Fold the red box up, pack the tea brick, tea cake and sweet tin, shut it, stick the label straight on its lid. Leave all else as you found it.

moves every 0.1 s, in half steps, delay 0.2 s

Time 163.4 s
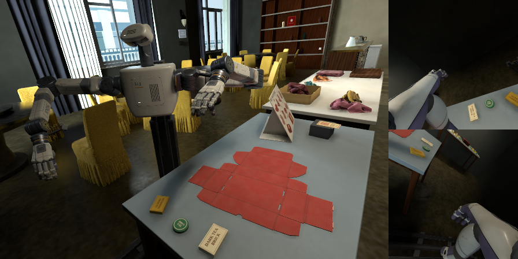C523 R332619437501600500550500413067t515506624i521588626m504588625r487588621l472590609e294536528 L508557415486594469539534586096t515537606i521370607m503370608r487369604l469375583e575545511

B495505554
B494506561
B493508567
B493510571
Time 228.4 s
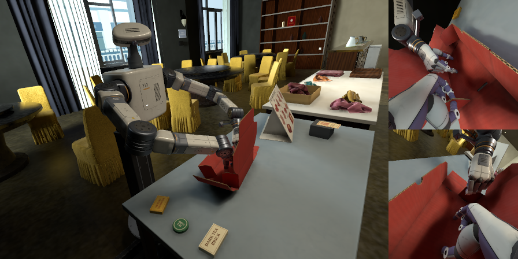C523 R534642450501600500556499583044t514507624i515588626m506544573r490540565l479539559e453567400 L556635481538590478543504590000t517464606i520449606m507455563r490457556l478458551e529580589

R497400504 L506526503
R495398503e493440482
R496402501e491438484
R489406494502504500500e477446480
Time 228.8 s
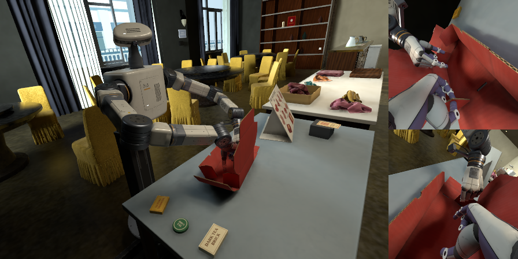C523 R532627450500600499556501583049t515503624i515591626m506544574r490540566l479539559e450557396 L556636481537590478543504590000t517464605i520450606m507455563r490457556l478458551e529580589

R477416480505508497500e455456469
R459442454507514493500e424470458
R445472433510520490500
R439496422510524488500
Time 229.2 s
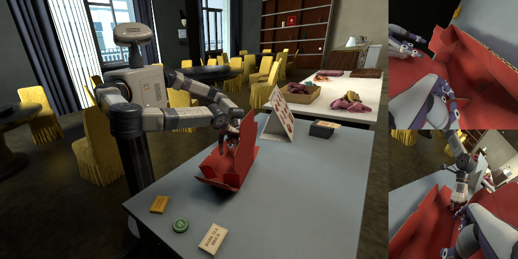C523 R528607449501600500559499581049t515503624i515591626m506544574r490540566l479539560e445545391 L556636481537590478543504590000t517464605i520449606m507455563r490457556l478458551e529580589

R435510421512526488500
R437514422513526486500
R437514422513526486500e377510486
R435514419510526488500e379506496
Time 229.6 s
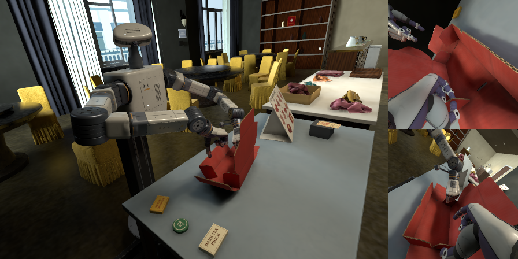C523 R515603434511599507571487570049t515503624i515591626m506544574r490540566l479539560e421546382 L556636481537590478543504590000t517464605i520449606m507455563r490457556l478458551e529580589

R437514422510524488500e386504504
R437516422511524486500
R437514422513526486500
R437512420512526488500
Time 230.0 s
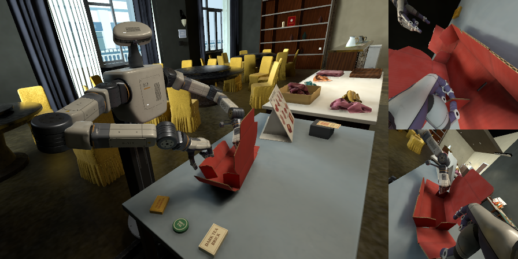C523 R501605418523597512580474554049t515503624i515591626m506544574r490540566l479539560e395547381 L556636481537590478543504590000t517464605i520450606m507455563r490457556l478458551e529579589

R440512426510524488500
R464510453505516493500
R491506482
hold
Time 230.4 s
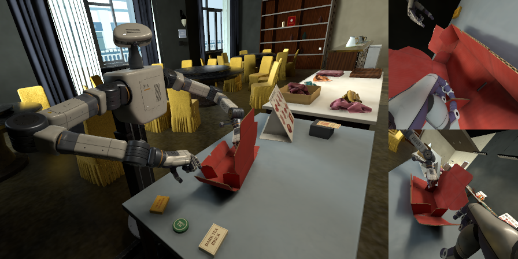C523 R487607402536592514585461535049t515503624i515591626m506544574r490540566l479539560e374547385 L556636481537590478543504590000t517464605i520449606m507455563r490457556l478458551e529580589

hold
hold
hold
R506504499
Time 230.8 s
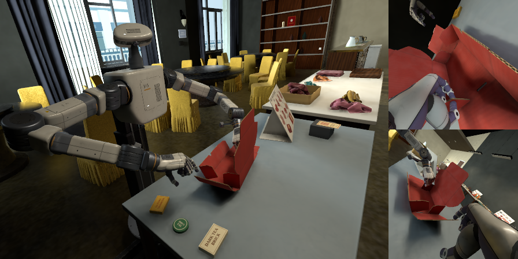C523 R486607400537592514586460533049t515503624i515591626m506544574r490540566l479539560e372547386 L556636481537590478543504590000t517464605i520449606m507455563r490457556l478458551e529580589

R508506499
hold
hold
hold
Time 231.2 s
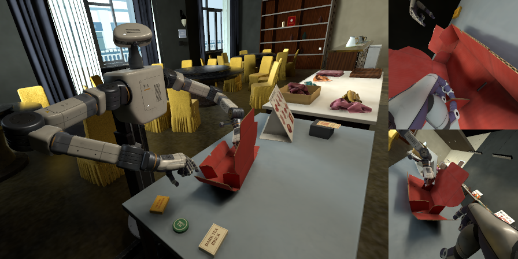C523 R486607400537592514586461533049t515503624i515591626m506544574r490540566l479539560e372547386 L556636481537590478543504590000t517464605i520449606m507455563r490457556l478458551e529580589

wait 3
Re498508502 Le496504497
hold
R504506499502500500500e497512504
Re497514504
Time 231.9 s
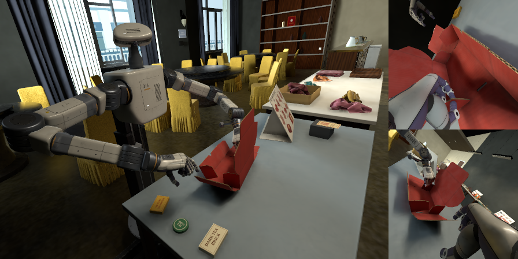C523 R486607400537592514586461533049t515503624i515591626m506544574r490540566l479539560e372548386 L556636481537590478543504590000t517464605i520449606m507455563r490457556l478458551e529580589

R504502499
Re497512504 Le496506497
hold
Re497514504
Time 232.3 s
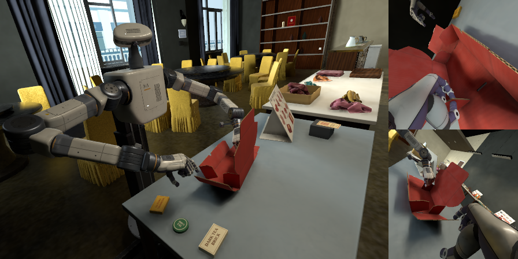C523 R486608400537592514586460533049t515503624i515591626m506544574r490540566l479539560e371550386 L556636481537590478543504590000t517464605i520449606m507455563r490457556l478458551e529580589

Re497518504
Re495522505
hold
Re497524506
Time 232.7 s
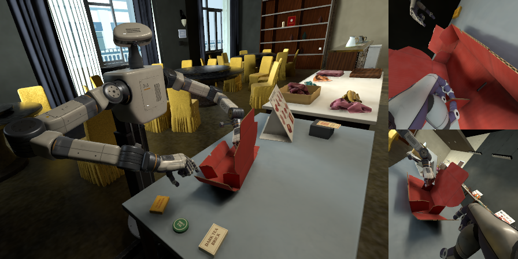C523 R486608400537592514586460533049t515503624i515591626m506544574r490540566l479539560e371553387 L556636481537590478543504590000t517464605i520449606m507455563r490457556l478458551e529580589

Re494536509
Re494540511
Re496538511
Re498546514
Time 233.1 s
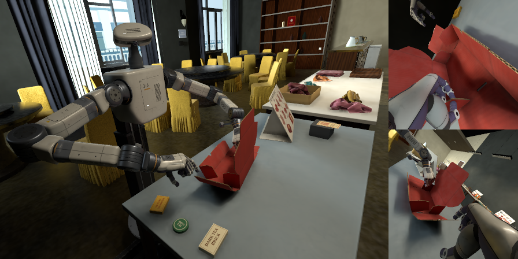C523 R486608400537592514586460533049t515503624i515591626m506544574r490540566l479539560e369558388 L556636481537590478543504590000t517464605i520449606m507455563r490457556l478458551e529580589

Re499556518
Re498566524
Re502554521
hold
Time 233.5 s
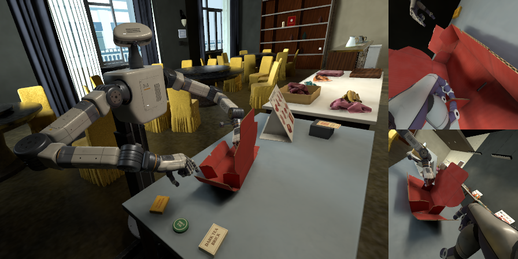C523 R486608400537592514586460533049t515503624i515591626m506544574r490540566l479539560e368568391 L556636481537590478543504590000t517464605i520449606m507455563r490457556l478458551e529580589

hold
hold
Rt500499500i500501500m500500502
Rt500495500i502506500m499501515r499499506l500500502
Rt500490500i504510500m498519539r499502529l502496516
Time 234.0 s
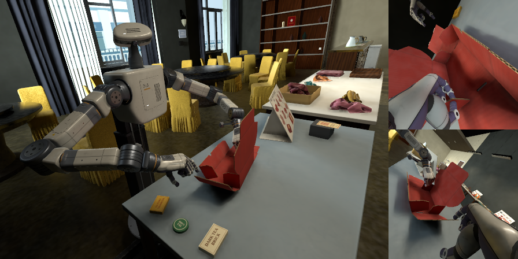C523 R486608400537592514586460533049t515503624i515591626m506544574r490540566l479539560e369575394 L556636481537590478543504590000t517464605i520449606m507455563r490457556l478458551e529580589

Rt500487499i505512499m498543547r496534553l499514541
Rt500490499i504509498m499553533r498556548l493549545
Rm500540512r498562524l492563525
Rm500523501r501532505l494550501
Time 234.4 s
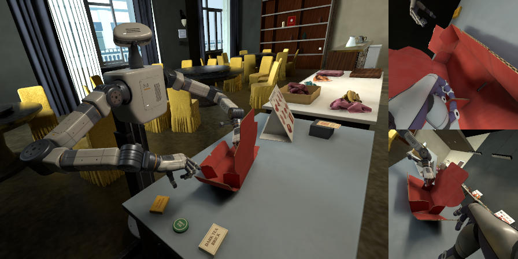C523 R486608400537592514586460533081t515491624i520603625m504571621r488554611l479542591e369575394 L556636481537590478543504590000t517464605i520449606m507455563r490457556l478458551e529580589

Rm500512499r500516498l499520494
R504504499t500502500i500499500m500498499r500503498l500503499
R506530501500502498500t500510501i500497500m500495500r500495498l500499500
R507564505501506494500t500509501i500498500m500494500r500497499l500497502 L504530503
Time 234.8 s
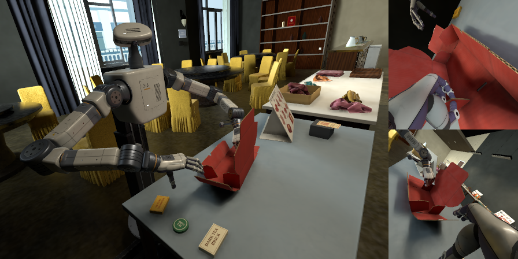C523 R486608400537592514586460533096t515488623i521602625m504604625r487603623l472600604e369575394 L556636481537590478543504590000t517464605i520449606m507455563r490457556l478458551e529580589

R508586514503510492500m500496501r500495500l500499500
R509590520503512492500m500497500l500501500
R513568539501514492500l500499500
R519536564501516492500t500502501i501508498m499500500
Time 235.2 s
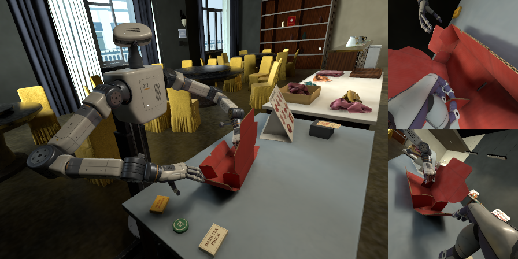C523 R487621402542590514585456527083t515497624i520595627m504597625r488598622l472598605e368582398 L556636481537590478543504590000t517464605i520449606m507455563r490457556l478458551e529580589

R522512583501516492500t500508501i500505499m500499500
R523502587501514492500t500514501i500501500m500497500e496554546
R523496585502514490500t501520500i500493502m500495500e501592584
R524494580502516490500t500493499i501502499m500501500l501498501e505604609
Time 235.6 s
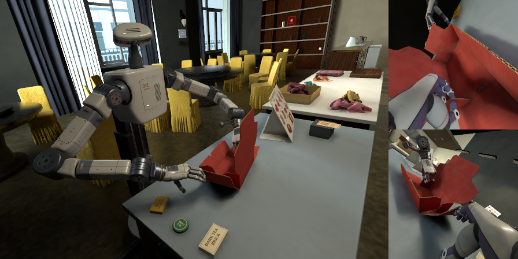C523 R490627416549587510585450518081t515502625i521600626m504595625r487597622l472597606e366589404 L556636481537590478543504590000t517464605i520449606m507455563r490457556l478458551e529580589

R523492565501514492500i501502498e511588610
R523490553501514492500i501504497e513572606
R524488547500514490500i501499497
R526486545500512490500
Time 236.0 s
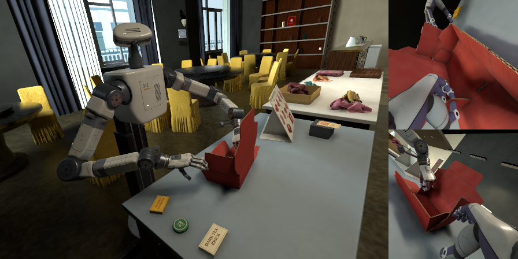C523 R494625432556583505583444507080t515501625i520597626m504595625r487597622l473595606e367608424 L556636481537590478543504590000t517464605i520449606m507455563r490457556l478458551e529580589

R528490546499508492500
R530496548499506496500i502501500
R530500548500504498500
R532504546500502500500i502500501
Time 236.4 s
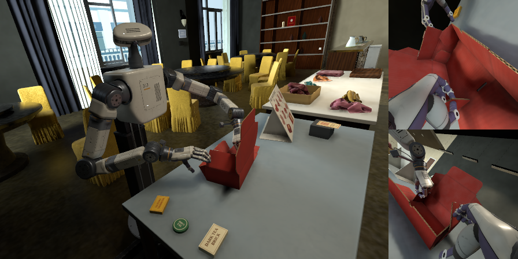C523 R499622441562579500579438501082t515498624i520596623m504596625r487597622l473595607e371619444 L556636481537590478543504590000t517464605i520449606m507455563r490457556l478458551e529580589

R536508525
R543510498i502499502
R547508478
R547508474i500498501
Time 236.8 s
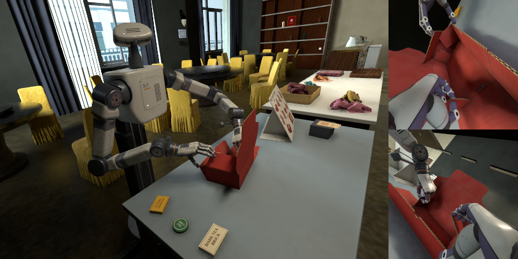C523 R505622448563578499578437499083t515498624i522597624m504596625r487597622l473595607e378623456 L556636481537590478543504590000t517463605i520449606m507455563r490457556l478458551e529580589

R539512485500492510500i500498501
R529516497500484520500i499497501
R524518504499480528500
R521520506496480532500t499502500
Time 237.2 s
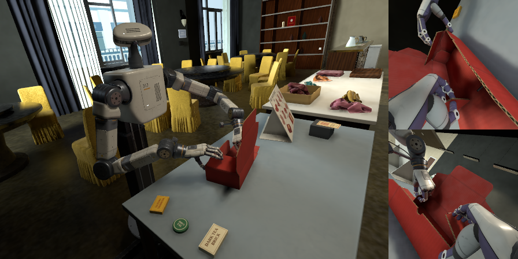C523 R513623445559581502580441502085t516497624i522597625m504596625r487597622l473595607e387625450 L556636481538590478542504590000t517463605i520449606m507455563r490457556l478458551e529580589

R520522504496486536500
R516524499497494538500t499502501
R515526495497502538500t498502501e563498491
R514530490495504538500i500501500e563498497
